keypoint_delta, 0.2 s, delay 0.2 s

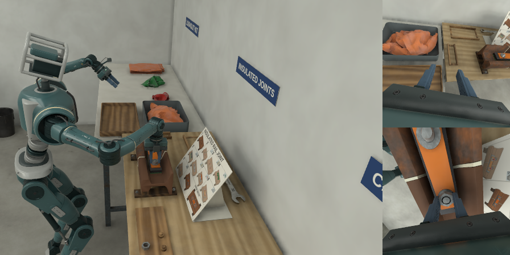R -105 889 1371, 0 100 0, 98 0 21, 29. L -414 698 1921, 75 66 -1, -1 -1 -100, 50. Base. Camera 1018, 4 45 89, 100 -9 0

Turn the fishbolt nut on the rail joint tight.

R501501500516499536482500467 L500500500 B500500500
